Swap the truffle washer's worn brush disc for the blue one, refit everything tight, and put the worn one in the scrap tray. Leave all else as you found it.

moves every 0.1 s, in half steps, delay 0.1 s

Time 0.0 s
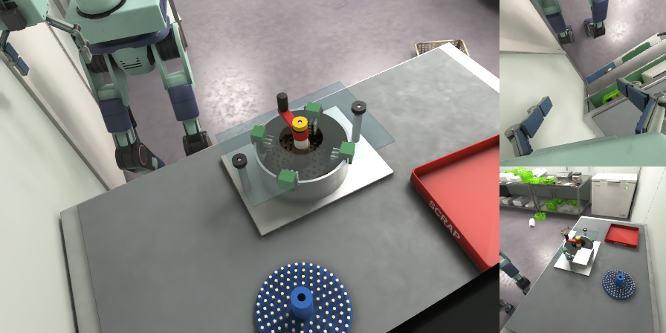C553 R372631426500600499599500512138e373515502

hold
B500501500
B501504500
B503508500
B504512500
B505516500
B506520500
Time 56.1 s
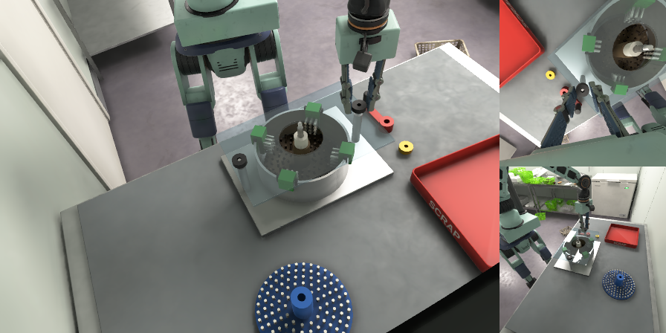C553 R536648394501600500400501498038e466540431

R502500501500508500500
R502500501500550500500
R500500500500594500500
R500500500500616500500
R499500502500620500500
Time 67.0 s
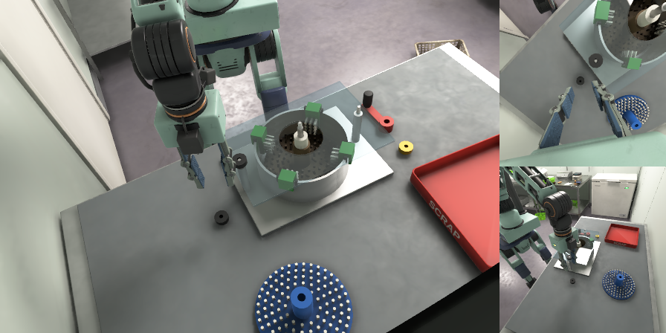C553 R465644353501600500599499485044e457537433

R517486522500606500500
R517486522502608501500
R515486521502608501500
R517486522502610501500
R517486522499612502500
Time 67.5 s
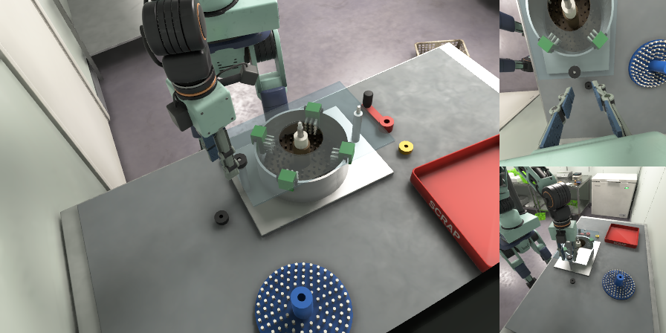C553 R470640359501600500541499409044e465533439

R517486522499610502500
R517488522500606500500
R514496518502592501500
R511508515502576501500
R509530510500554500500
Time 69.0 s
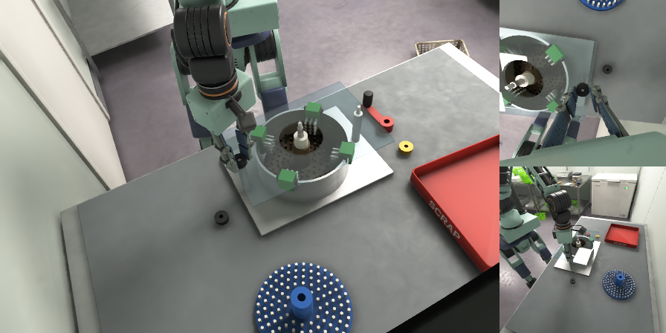C553 R475649365501600500432500426027e475534441

hold
hold
R502500501500450500500
R500500500500400500500e465494495
R500500500501380498500
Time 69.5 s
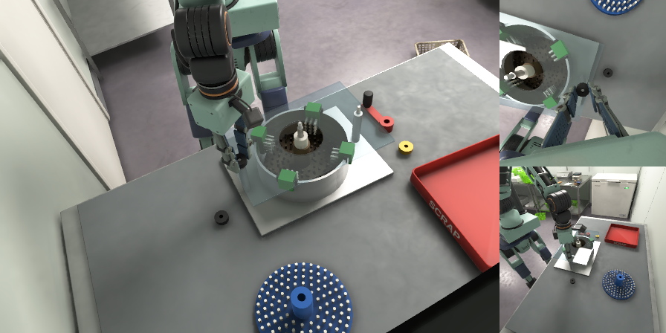C553 R475649365500600500462500408027e472533440

R500500500501378498500
R500500500501380498500
R501500498501380498500
R501500498501380498500
R501500498501380498500
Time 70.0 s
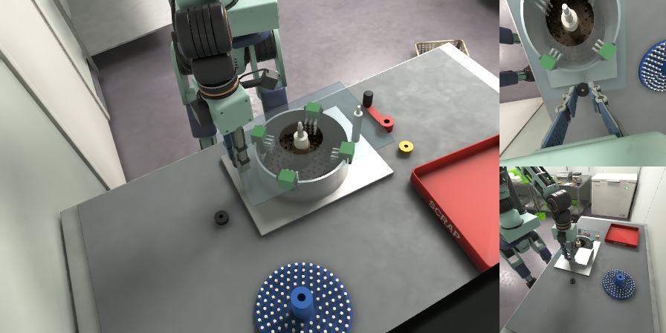C553 R475649365500600499568499427027e463533439

R503500499501380498500
R503500499501382498500
R503500499501380498500
R503500499501380498500
R503500499501382498500
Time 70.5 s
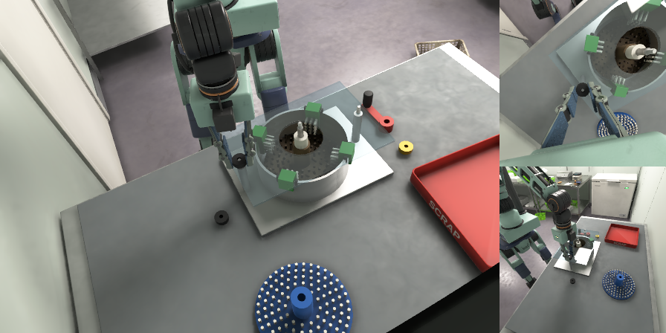C553 R475649365500600499595500530027e455533438

R503500499501380498500
R503500499501380498500
R503500499501380498500
R504500500501382498500
R504500500500382500500
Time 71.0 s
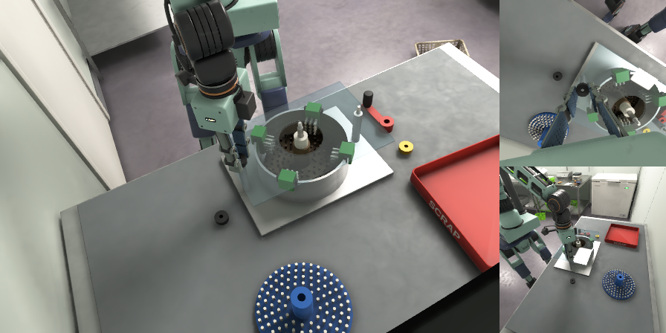C553 R475649365501600499515500599027e447535436

R504500500500380500500e461516489
R503500499501380498500
R503500499501380498500
R504500500501388498511
R504500500500430500500
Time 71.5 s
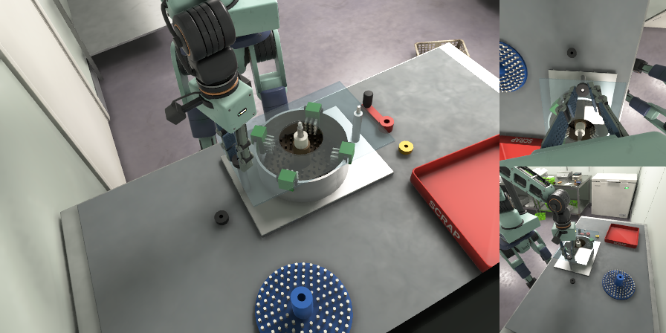C553 R475649365501600500419501558028e437539434

R503500499500476500500
hold
R498502499501508498500
R500502500501550498500
R500500500502596501500
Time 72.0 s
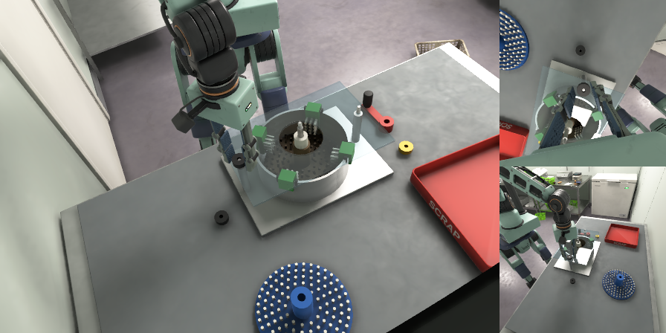C553 R475649365501600500421501561038e438539434

R500498500502616501500
R500500500500620500500
R499500502500620500500
R500500500501620503500
R498500499501618503500
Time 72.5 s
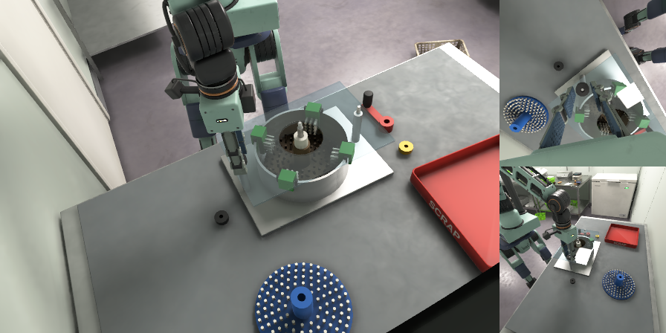C553 R475649365501600500521500598038e448535436

R498500499500618500500
R500500500500620500500
R500500500500620500500
R500500500500618500500
R499500502500618500500
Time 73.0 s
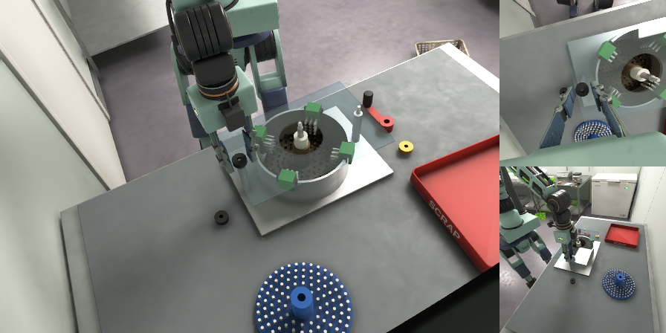C553 R475649365501600500597499525038e456533438

R500500500502622501500
R500500500502620501500e525498503
R500500500499620502500
R500500500499618502500
R500500500500620500500
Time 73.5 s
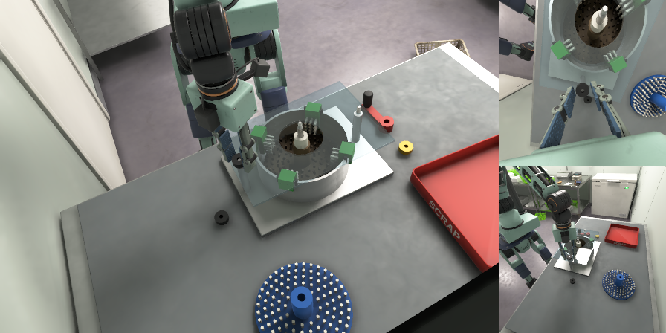C553 R475649365501600500564499423038e464533439

R498500499500620500500
R499500502502620501500
R502500501502618501500
R500500500500618500500
R498500499499612502481
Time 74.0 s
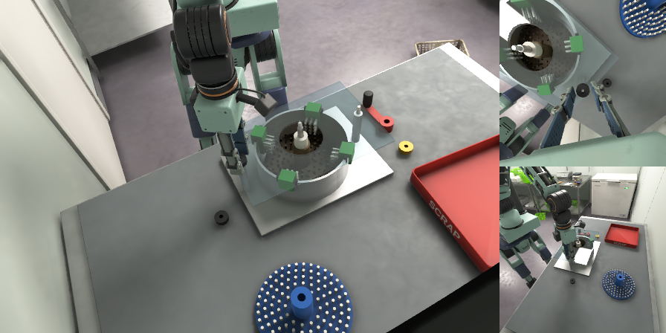C553 R475649365501600500459501409038e472534440

R500500500499570502500
R502500501500526500500
hold
R499500502
hold
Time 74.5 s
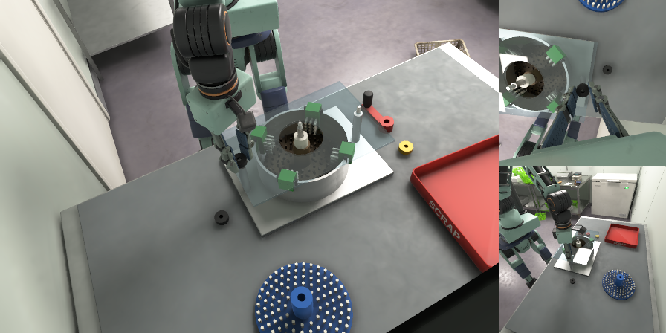C553 R475649365501600500432500426028e475534441

R499500502500490500500
R499500502500448500500
R500500500500404500500
R500500500500386500500
R500500500500380500500
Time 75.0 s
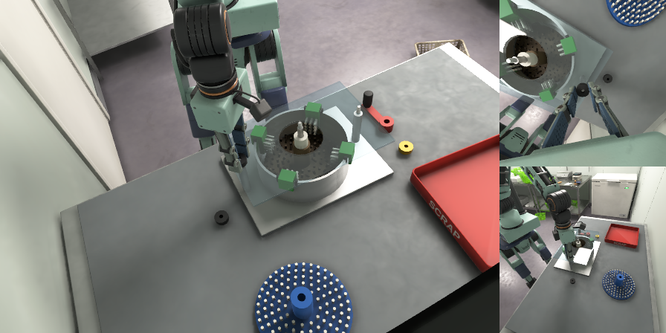C553 R475649365501600499484500401027e470533440

R500500500500378500500
R500500500500380500500e462500494
R500500500501380498500
R500500500501380498500
R503500499500382500500
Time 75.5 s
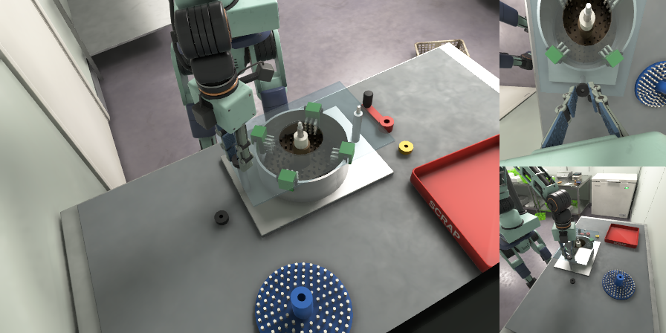C553 R475649365501600500583499444027e461533439

R503500499500380500500
R503500499501382498500
R503500499501380498500
R503500499500380500500
R503500499500380500500
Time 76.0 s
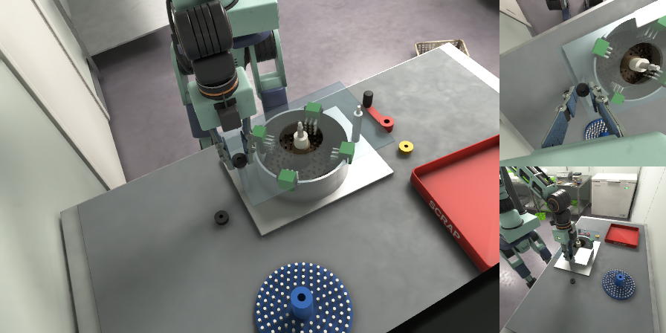C553 R475649365500600500587500549027e454534438

R503500499501378498500
R503500499501382498500
R503500499501382498500
R503500499501380498500
R503500499501380498500
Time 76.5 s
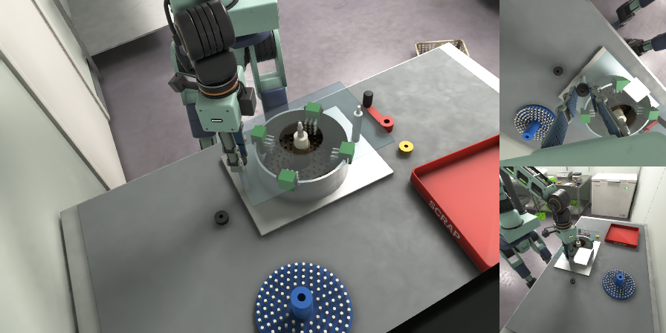C553 R475649365500600500493500600027e446535436

R503500499501378498500
R503500499501380498500e457516489
R503500499501388498500
R503500499501432498500
R503500499501476498500
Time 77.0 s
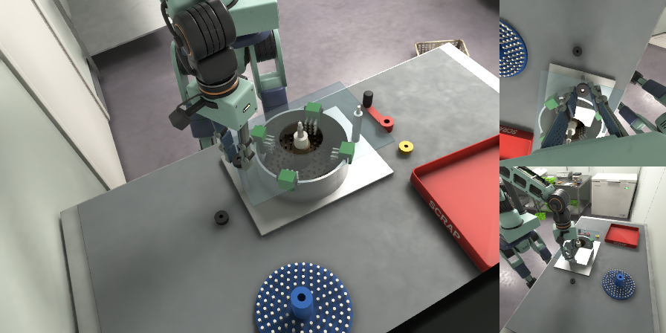C553 R475649365500600500414501550027e437539434

hold
hold
R503500499501502498511
hold
R503500499
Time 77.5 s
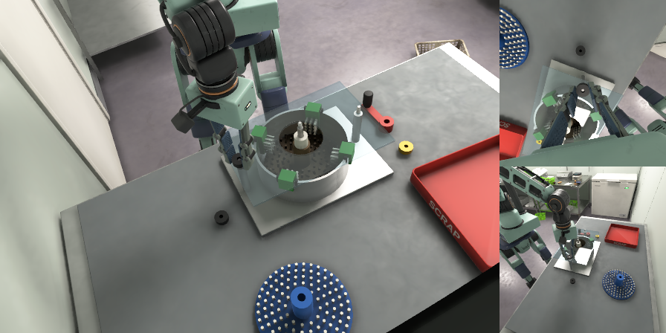C553 R475649365501600500413501548036e436539434

hold
R500500500500508500500
R499500502500550500500
R499500502502594501500
R499500502502614501500
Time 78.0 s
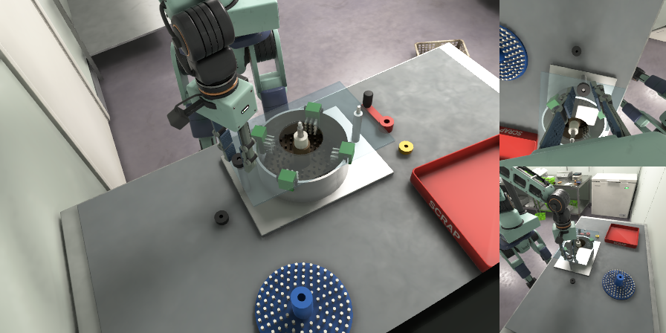C553 R475649365501600500435501576038e439538435

R500500500499620502500
R499500502499620502500
R499500502500622500500
R498500499500620500500
R498500499500620500500
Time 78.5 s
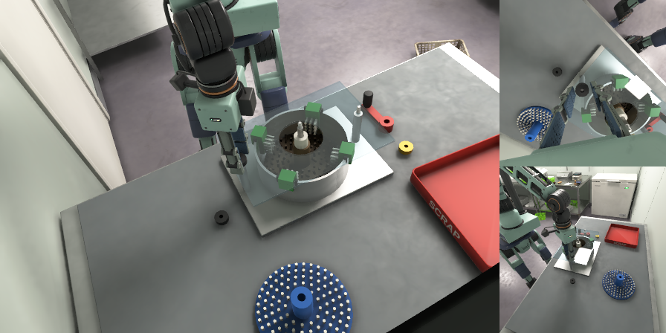C553 R475649365501600500541500591038e449534437

R500500500500620500500
R500500500502620501500
R500500500502618501500
R500500500500620500500
R499500502500620500500
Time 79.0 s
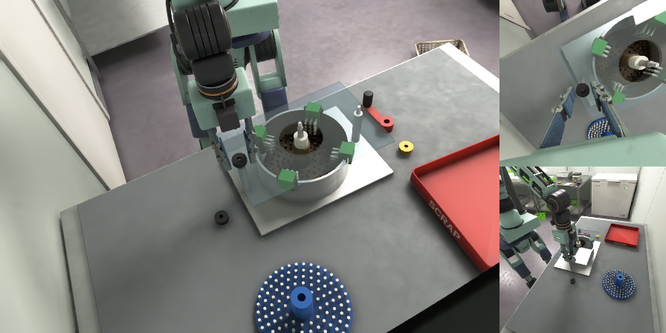C553 R475649365501600500600499502038e458533439

R500500500500620500500e522498504
R500500500501620503500
R500500500501620503500
R500500500500618500500
R500500500500622500500
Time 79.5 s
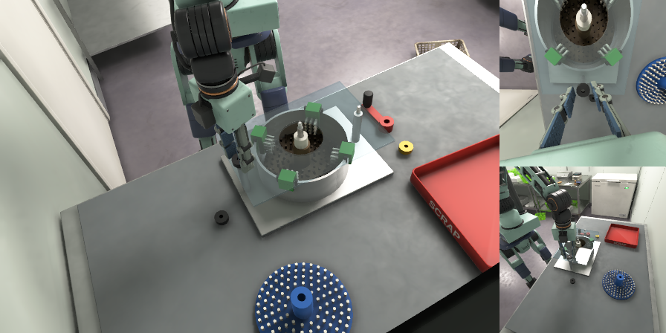C553 R475649365501600500546500411038e465533440

R500500500500620500500
R500500500499620502500
R497500501499620502500
R500500500500612500481
R500500500500570500500
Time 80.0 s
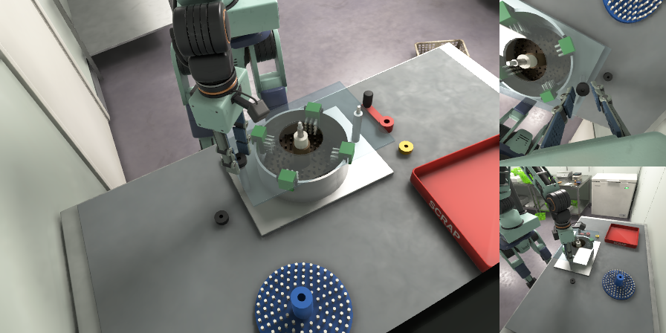C553 R475649365501600500441500419037e473533441

hold
hold
hold
hold
R499500502500492500500
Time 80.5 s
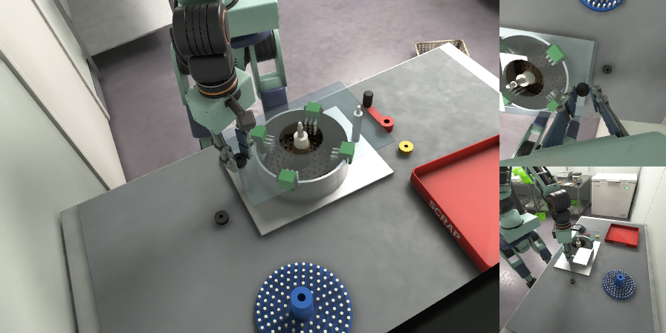C553 R475649365501600499433500426028e474534441

R499500502500450500500
R499500502500406500500
R499500502500384500500
R499500502500378500500
R501500503500376500500
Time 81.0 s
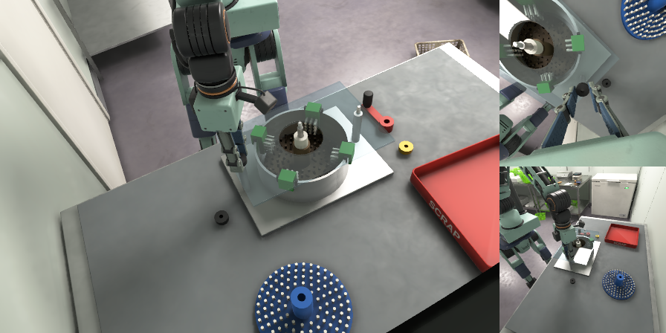C553 R475649365501600500507500400028e468533440

R501500503500378500500
R501500503501380498500
R501500503501378498500
R501500503501378498500
R501500503500378500500e462502494
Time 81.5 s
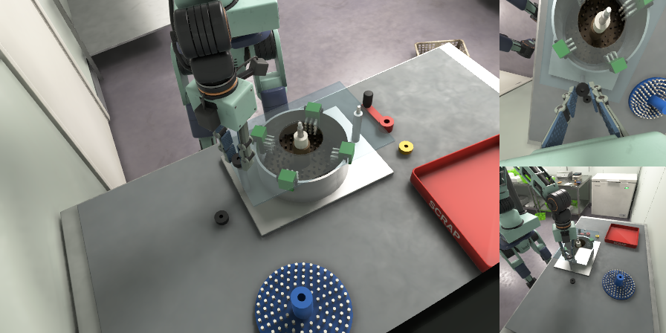C553 R475649365501600500593499462028e461533439

R501500503500378500500
R501500503501378498500
R501500503501380498500
R499500502501376498500
R499500502503378499500
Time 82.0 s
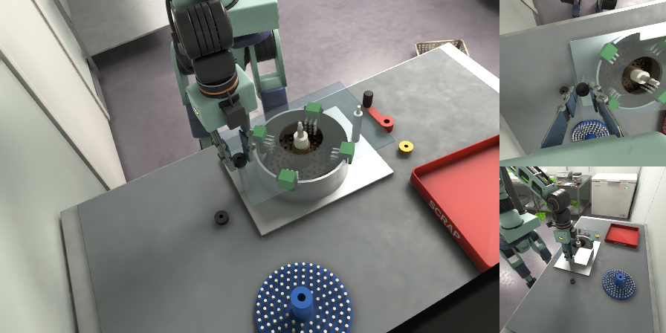C553 R475649365501600499574500568028e452533438

R499500502500380500500
R499500502500380500500
R499500502501380498500
R499500502500378500500
R500500500500380500500
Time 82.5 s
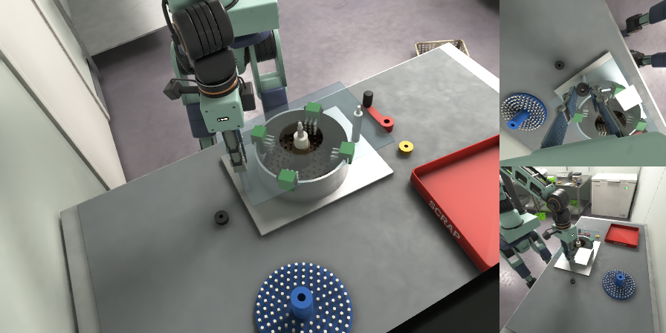C553 R475648365501600499470501596028e443536436

R500500500500380500500
R500500500500390500500
R500500500500430500500
R500500500500474500500
hold
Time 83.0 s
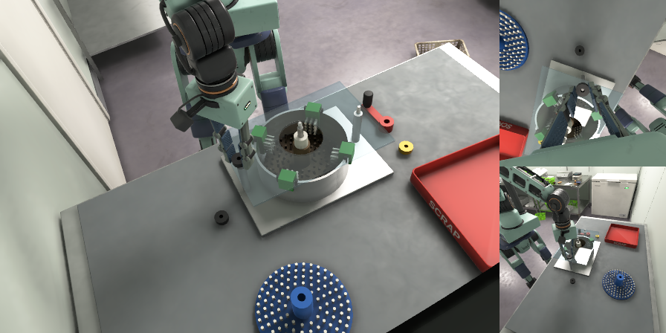C553 R475648365501600500413501549028e437538435

hold
R500500500500500500510
hold
hold
hold
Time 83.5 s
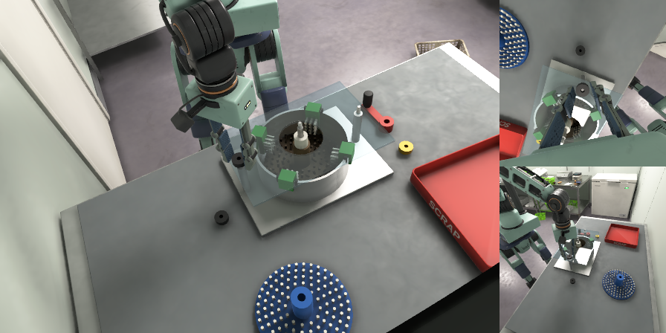C553 R475648365501600500413501548039e437538435

R502500501500510500500
R500500500500550500500
R500500500500594500500
R501500498500616500500
R500500500502620501500
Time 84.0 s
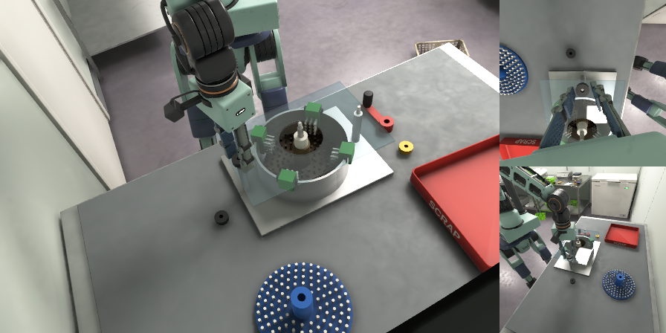C553 R475649365501600500455501589038e442536436

R498500499502618501500e526492506
R498500499500620500500
R500500500500620500500
R500498500500620500500
R500500500500620500500
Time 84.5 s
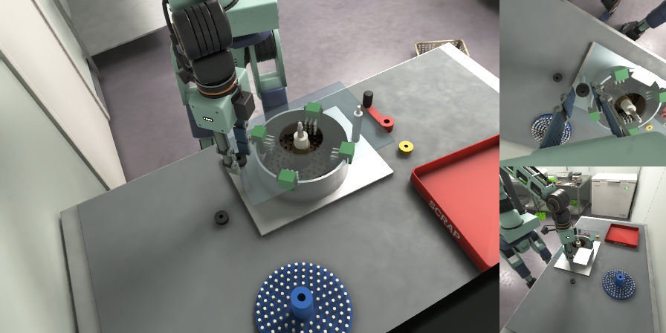C553 R475648365501600500560500580039e450534437

R499500502502620501500
R500500500502620501500
R500500500499620502500
R500500500499620502500
R500500500500620500500
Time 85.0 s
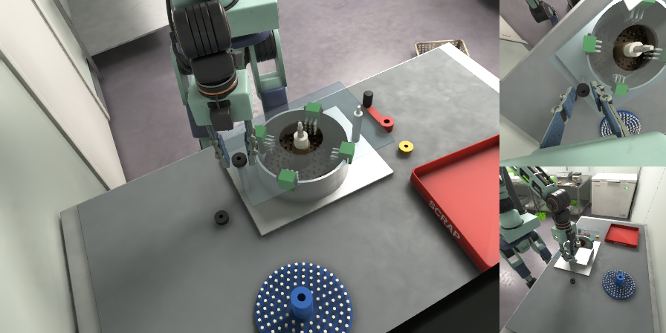C553 R475648365501600500598499479039e459533439

R498500499500618500500
R498500499502620501500
R500500500502618501500
R500502500500618500500
R499500502499620502500
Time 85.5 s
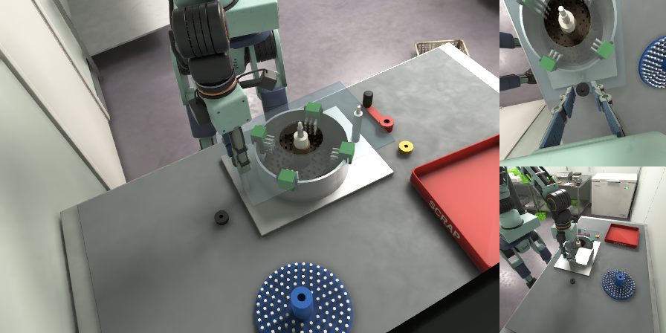C553 R475649365501600500524500403039e467533440

R499500502499618502500e524502505
R502500501500620500500
R500500500500612500481
R500500500500570500500
hold
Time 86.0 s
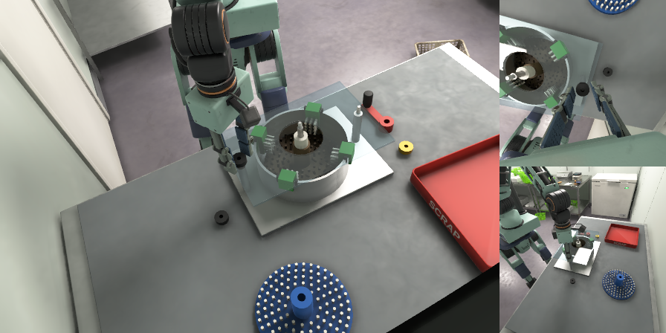C553 R475649365501600500434500425031e473534441

hold
R500500500
hold
R500500500500492500500
R500500500500450500500
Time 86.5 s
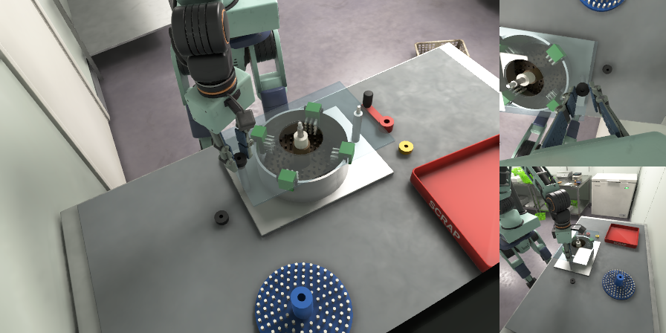C553 R475649365501600500434500424029e473534441

R500500500500406500500
R500500500500386500500
R500500500500380500500
R500500500500380500500
R501500503500380500500
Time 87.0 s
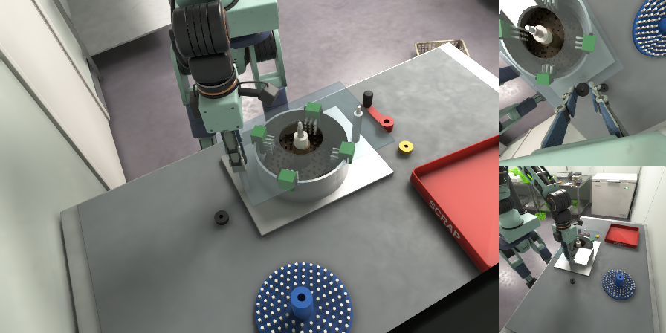C553 R475648365500600500529500404029e466533440

R501500503501382498500
R501500503501378498500
R501500503501380498500
R501500503501382498500
R500500504501380498500
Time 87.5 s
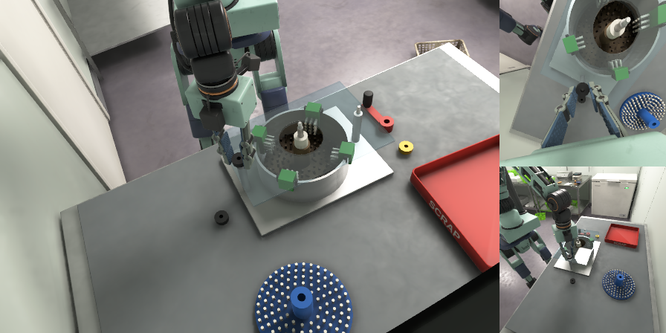C553 R475648365500600500599500485029e459533439

R499500504501380498500
R499500504501380498500
R499500504501382498500
R499500504501380498500e461506491
R499500502502380501500
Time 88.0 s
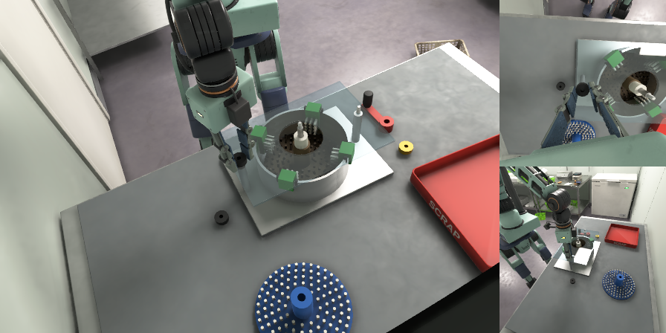C553 R475648365501600499557500582029e450534438

R499500502502380501500
R497500501501382498500
R497500501501380498500
R498500499500380500500
R498498499500380500500
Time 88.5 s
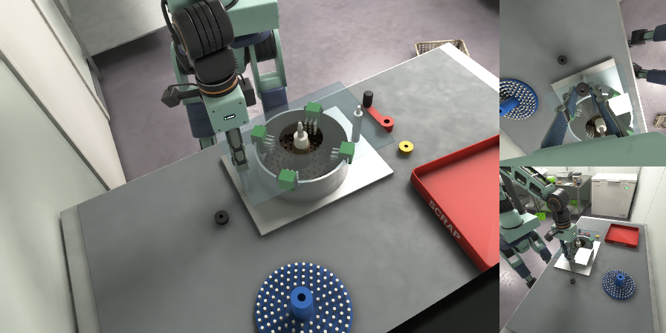C553 R475648365501600500451501587029e441536436

R500498500500380500500
R500498500500382500500
R501496498500390500500e462520492
R501498498500430500500
hold
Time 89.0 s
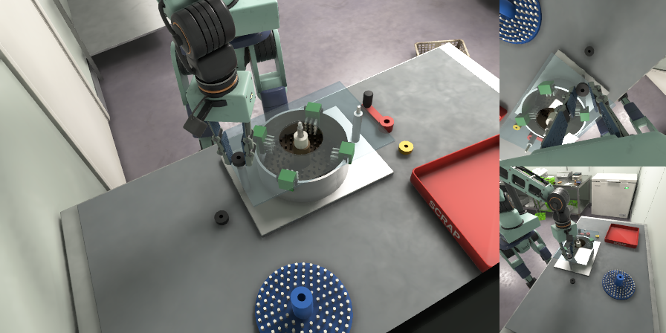C553 R475648365500600500400500509029e433541433

hold
hold
R501482498
R500462496
R498450484498508499500
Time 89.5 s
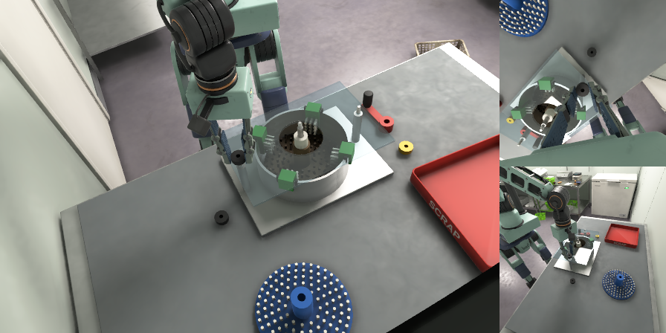C553 R475644365500600500400500507029e433539435

R493454469500516500500
R488474454500522500500
R486498443500528500500
R486530438500532500500
R486554437500532500500
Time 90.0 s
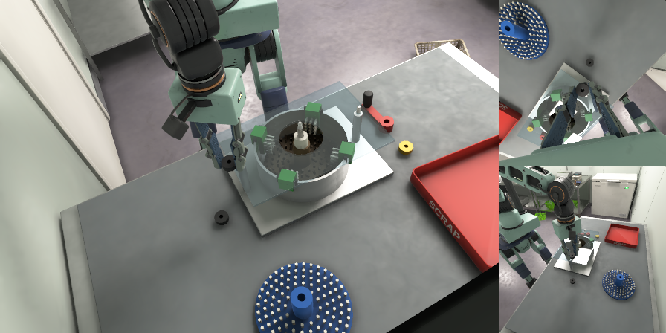C553 R472640353501600500404501529029e435545429

R487576441500530500500
R487588450497526501500
R490596455497524501500
R491594458498522499500
R492582465498516499500
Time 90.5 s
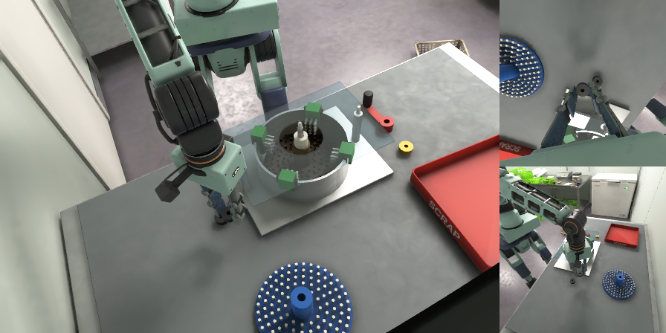C553 R469663339501600501414500552029e438562415

R493564474497512501500
R497544486
R500530496498502499500
R498518499
R498512499
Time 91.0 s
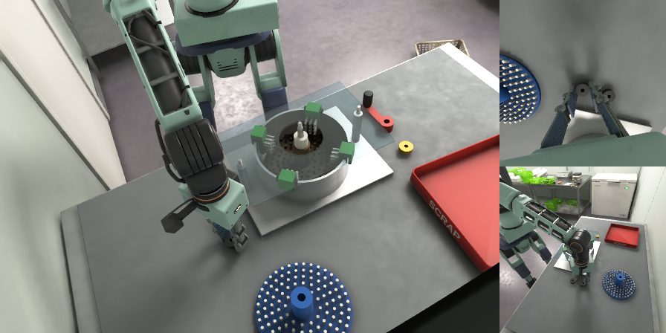C553 R468675335501600500417501556029e439570411

R500506500
hold
hold
R500502500500500500515
hold
hold
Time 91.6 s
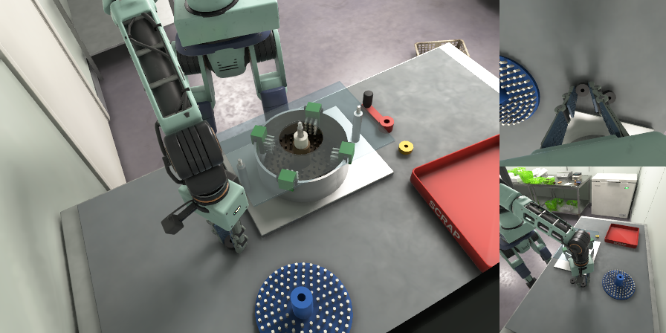C553 R468675335501600500417501556037e439570411

hold
hold
hold
R500478500
R501454503500502500503
R507426514500504500500
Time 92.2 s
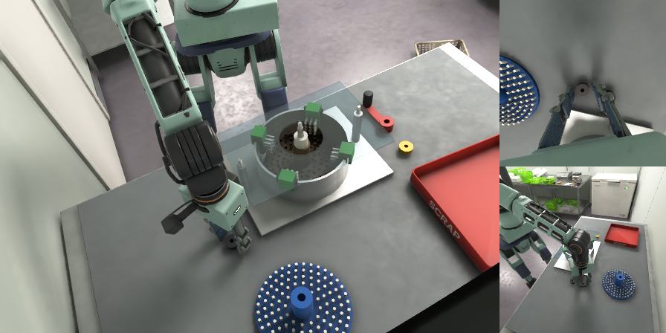C553 R468672335501600500418501557044e439567412

R512406524500506500504
R516396530500508500500
R517402534502508501504e501442537
R519428538502510501500e500452532
R522452543502512501508
